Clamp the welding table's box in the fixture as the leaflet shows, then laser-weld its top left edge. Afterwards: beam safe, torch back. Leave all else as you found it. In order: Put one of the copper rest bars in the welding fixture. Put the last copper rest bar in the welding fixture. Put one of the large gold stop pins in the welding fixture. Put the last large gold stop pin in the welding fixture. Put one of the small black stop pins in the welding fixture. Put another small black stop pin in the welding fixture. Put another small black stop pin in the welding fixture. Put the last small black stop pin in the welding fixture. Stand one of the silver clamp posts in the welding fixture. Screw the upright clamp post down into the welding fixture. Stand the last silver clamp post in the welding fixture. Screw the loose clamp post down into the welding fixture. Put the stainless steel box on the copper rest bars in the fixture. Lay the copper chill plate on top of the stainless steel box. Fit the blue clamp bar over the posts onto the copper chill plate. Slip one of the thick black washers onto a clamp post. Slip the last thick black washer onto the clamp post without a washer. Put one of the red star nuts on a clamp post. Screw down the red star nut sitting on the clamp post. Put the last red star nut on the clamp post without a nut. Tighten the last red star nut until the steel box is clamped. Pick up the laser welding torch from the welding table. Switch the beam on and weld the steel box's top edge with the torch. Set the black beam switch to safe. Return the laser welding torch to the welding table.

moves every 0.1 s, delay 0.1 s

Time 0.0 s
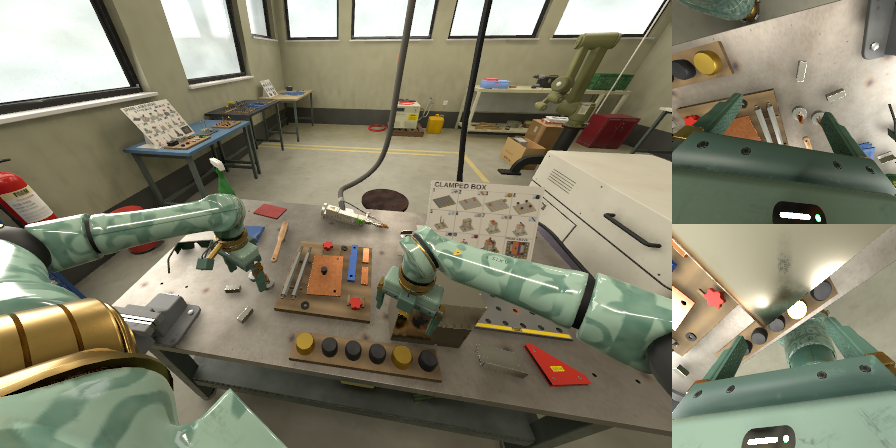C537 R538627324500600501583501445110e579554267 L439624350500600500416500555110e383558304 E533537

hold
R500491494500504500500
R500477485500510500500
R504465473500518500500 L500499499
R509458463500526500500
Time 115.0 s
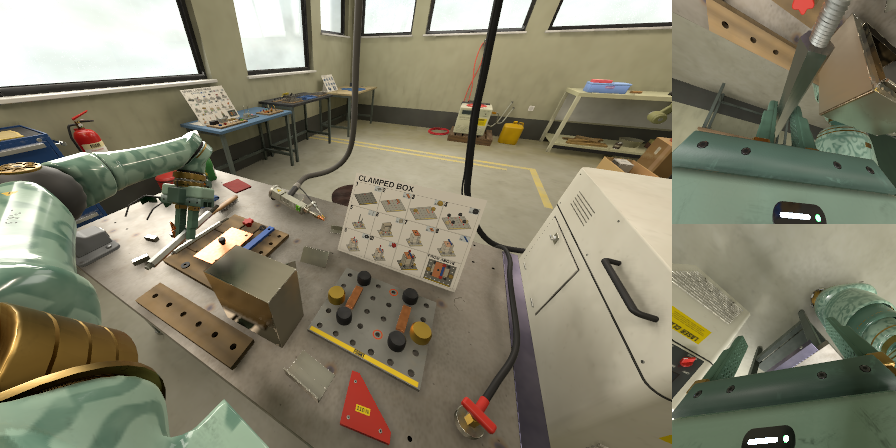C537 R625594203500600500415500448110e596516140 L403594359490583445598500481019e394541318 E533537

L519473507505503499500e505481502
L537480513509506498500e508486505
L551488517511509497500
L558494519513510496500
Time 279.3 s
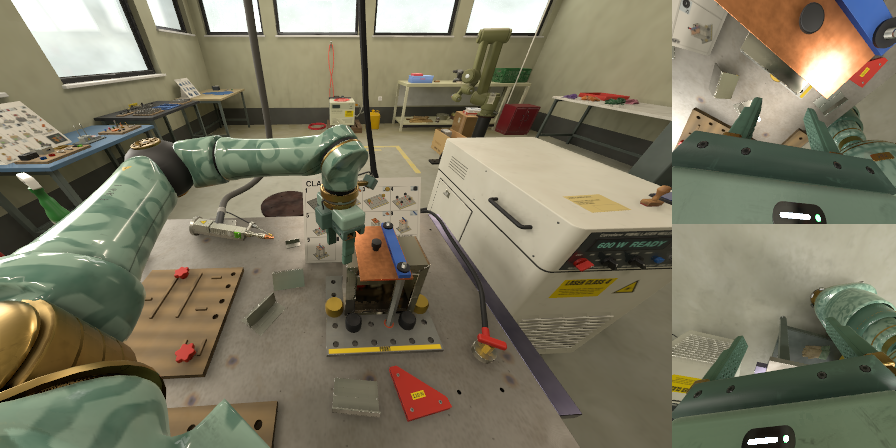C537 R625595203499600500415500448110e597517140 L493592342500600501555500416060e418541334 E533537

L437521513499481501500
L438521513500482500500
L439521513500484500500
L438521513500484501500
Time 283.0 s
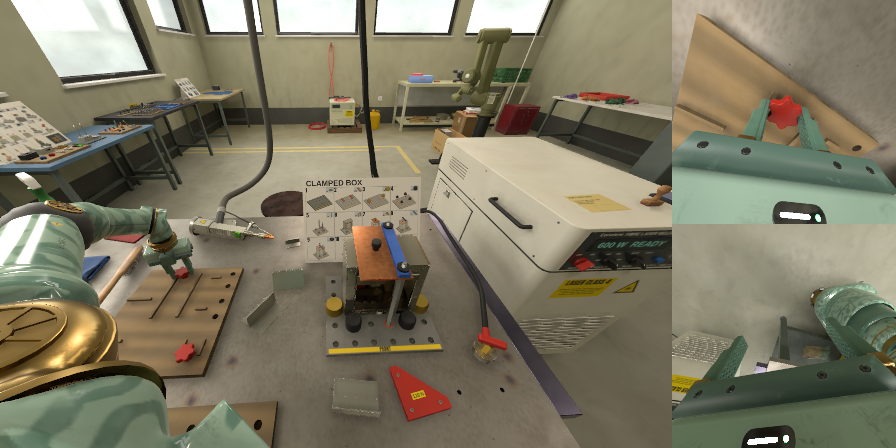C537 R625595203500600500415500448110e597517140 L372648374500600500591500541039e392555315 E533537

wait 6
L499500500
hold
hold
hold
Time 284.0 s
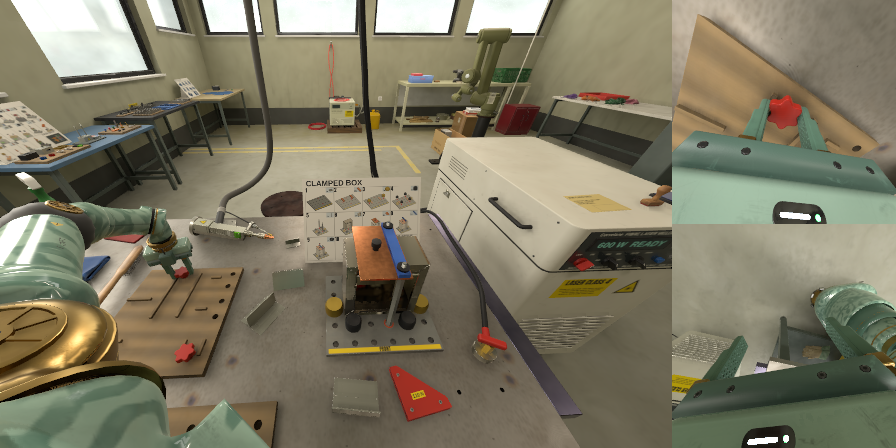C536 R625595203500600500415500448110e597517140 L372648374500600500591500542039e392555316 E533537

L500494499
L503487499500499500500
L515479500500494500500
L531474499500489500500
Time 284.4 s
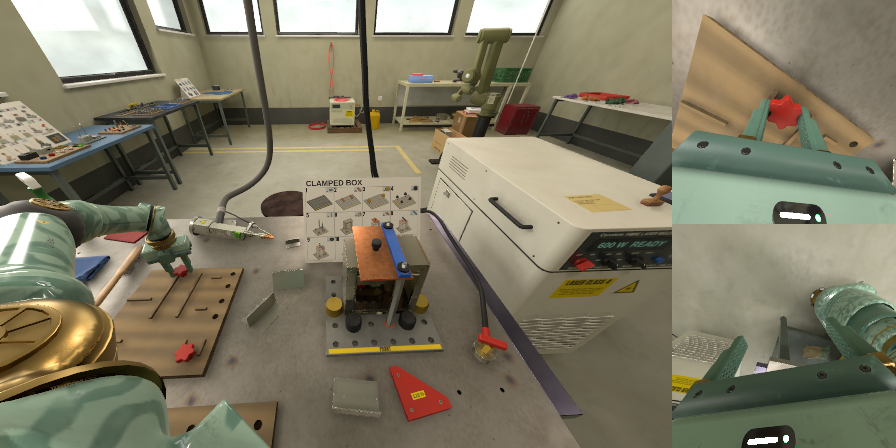C537 R625595203500600500415500448110e597517140 L375643374500600500589500545039e389552313 E533537

L546471498500484500500
L554470496500481499500
L556468495500481499500
L555465494499482500500
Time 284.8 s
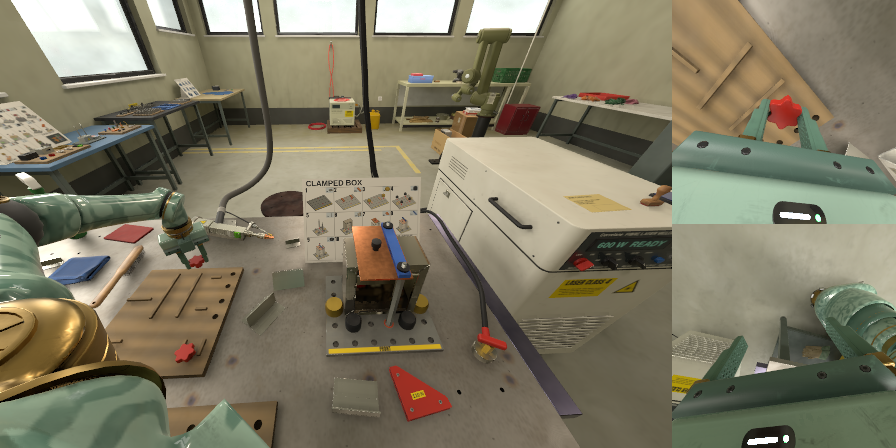C536 R625595203500600500415500448110e597517140 L395630373500600501575500566039e383547307 E533537

L554462493499483500500
L554460492499484499500
L552460491499486499500
L552460491499486499500
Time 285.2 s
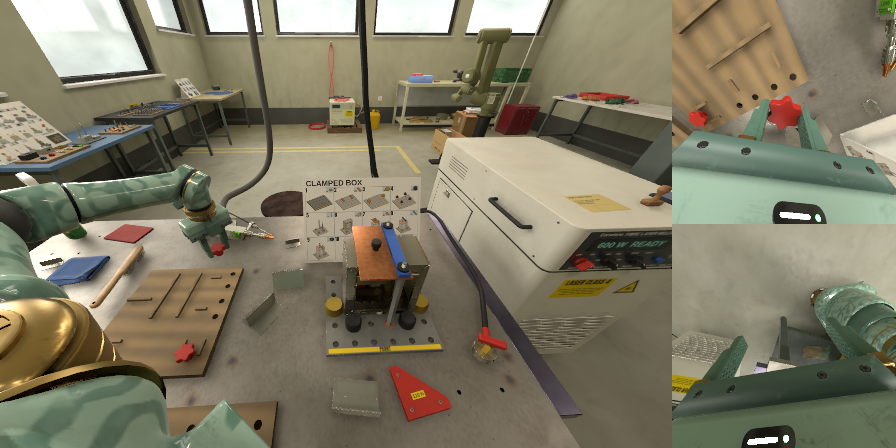C536 R625595203500600500415500448110e597517140 L418614370500600501558499581039e383546307 E533537

L552459491499484500500
L553459492499482500500
Re500499500 L555463493499481499500e521492524
L557467495499480499500
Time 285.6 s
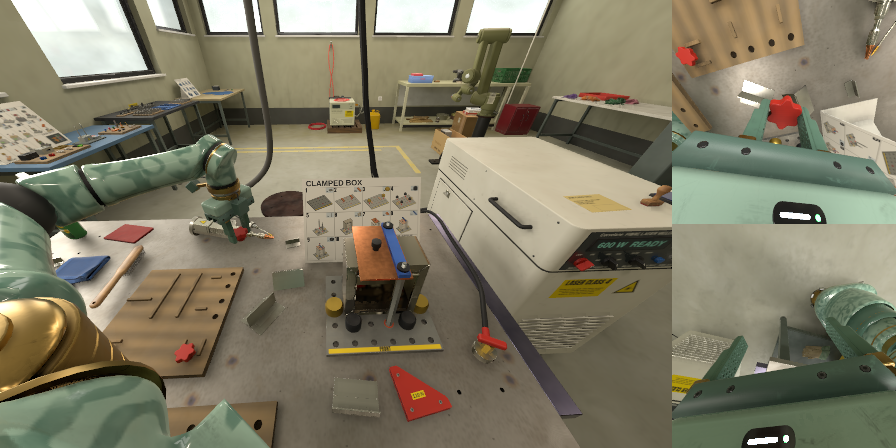C536 R625595203500600500415500448110e597517140 L440597366500600500536500593039e389545314 E533537

L559470498500480500500
L561476498499480500500
L564479500500480499500
L563484502500481499500
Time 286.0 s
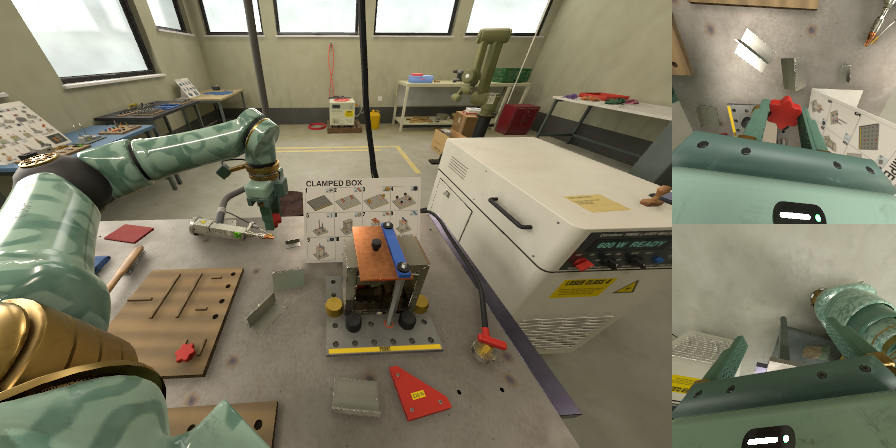C537 R625595203500600500415500448110e597517140 L465586366499600500507500600039e405540327 E533537

L564488503500482499500
L565490505500483499500
L564493506501483500500
L565496507501483500500
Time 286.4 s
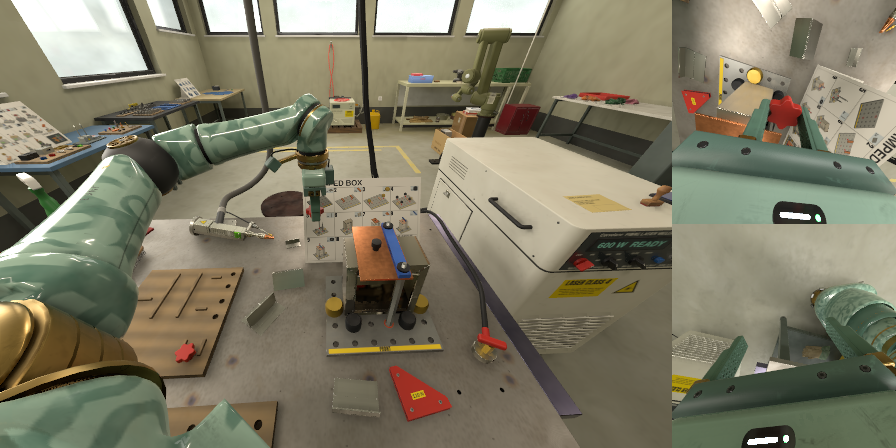C537 R625595203500600500415500448110e597517140 L492582368499600500481500598039e429538337 E533537

L565499507501484499500
L565500508501485499500
L564502509501486499500
L563505510501486499500
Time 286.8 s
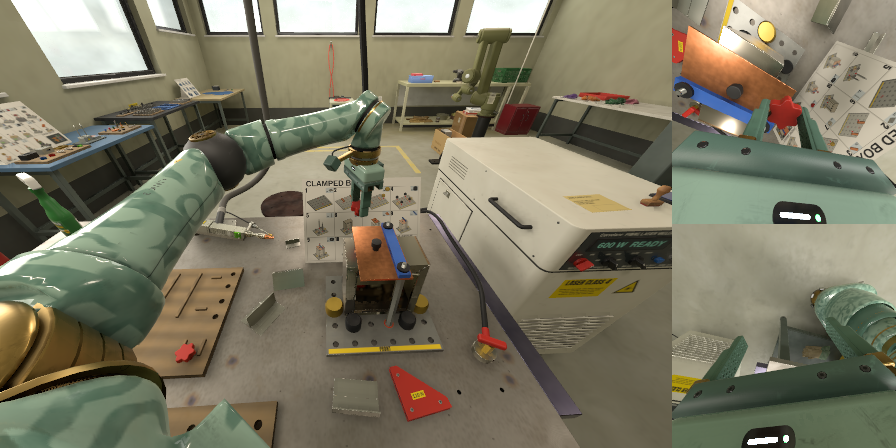C537 R625595203500600500415500448110e597517140 L520582371499600499459500591039e457537338 E533537

L554508509501488499500
L542509508501490499500
L522506505
L507503503
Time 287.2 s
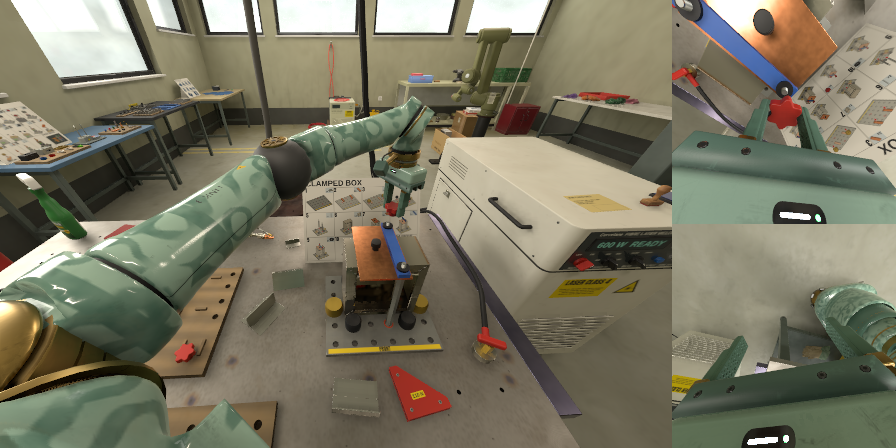C536 R625595203500600500415500448110e596517140 L538585374500600499446501584039e480538332 E533537

L499501502501500500500
L498500501
hold
hold
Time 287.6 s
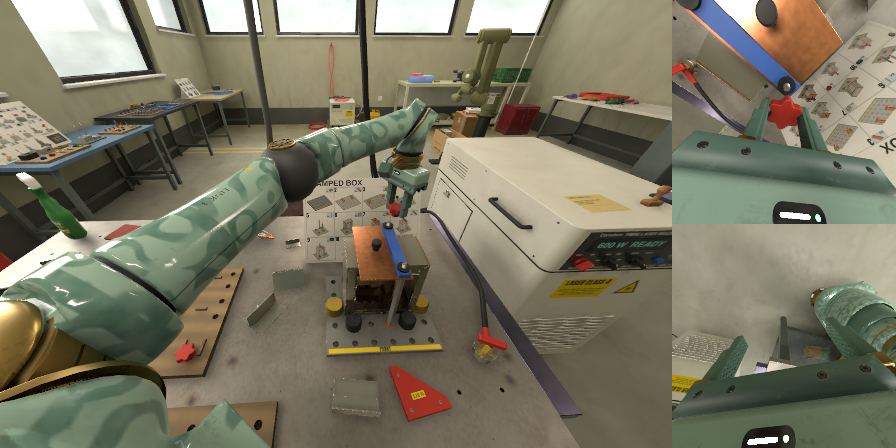C537 R625595203500600500415500448110e597517140 L538585374500600500446500584039e480538331 E533537

hold
L497501499
L496502497
L495502497
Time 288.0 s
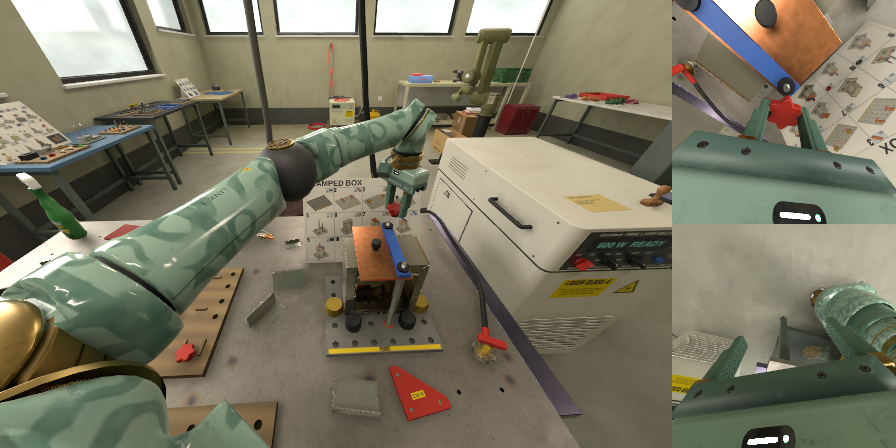C537 R625595203499600500415500448110e597517140 L537586374500600500446500584039e478539332 E533537

L495502497
L495502497
L495502496
L495501497
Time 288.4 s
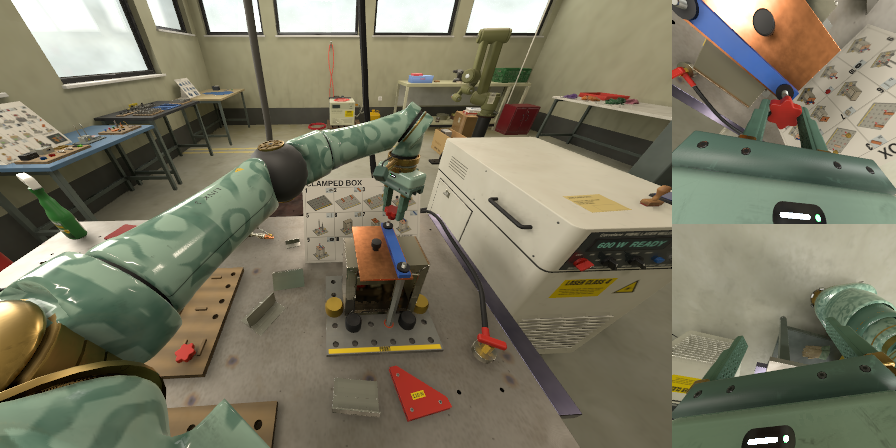C537 R625595203499600500415500448110e597517140 L535587372500600500446500584039e474540334 E533537

L495501497
L495502496
L496502497
L498502499
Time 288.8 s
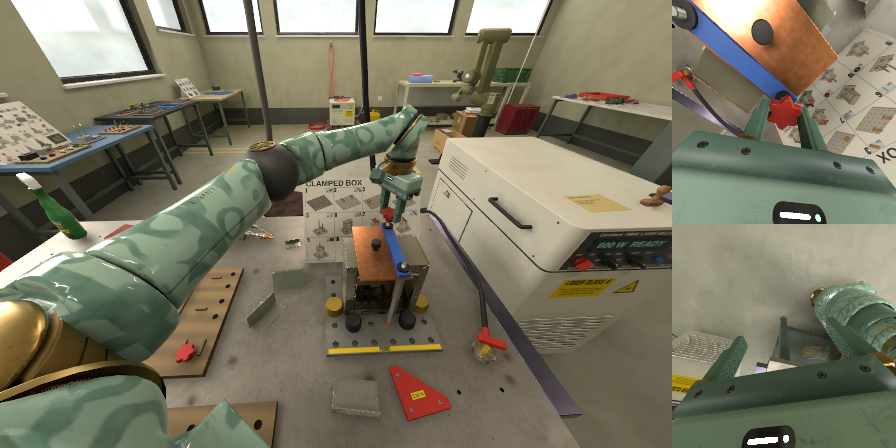C537 R625595203499600500415500448110e597517140 L533588371500600500446500584039e471540335 E533537

L499503500
L500503500
L500503500
L500503500
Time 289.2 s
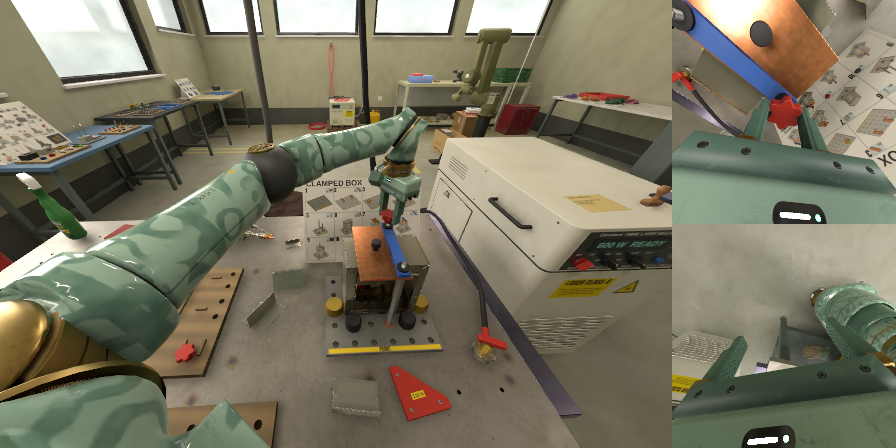C536 R625595203500600500415500448110e597517140 L533589371500600500446500584039e471541335 E533537

L500504500
L500500500
hold
hold
hold
